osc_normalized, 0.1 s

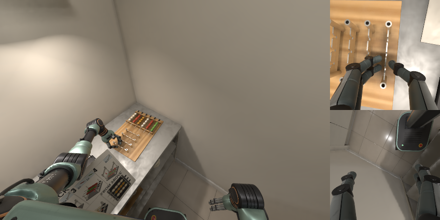R 225 -277 985, -3 -12 -99, -7 99 -12, 126, tips 0 -75 146, 12 74 147, -12 74 147. L 501 425 902, -3 -36 -93, -94 32 -10, 14, tips 0 16 146, 12 -15 147, -12 -15 147. Base. Head 7 44. Camera 134 12 1680, 71 9 -70, 13 -99 0

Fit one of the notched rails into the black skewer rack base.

[0.000, 0.000, 0.000, 0.000, 0.000, 0.000, -1.00, 0.000, 0.000, 0.000, 0.000, 0.000, 0.000, 0.000, 0.000, 0.000, -0.004, 0.000, -0.025, 0.000, 0.000, 0.000, 0.95, 0.000, 0.000, 0.000, 0.000, 0.000, 0.000, 0.000, 0.009, 0.001, 0.000, 0.000, 0.000, 0.000, 0.000]
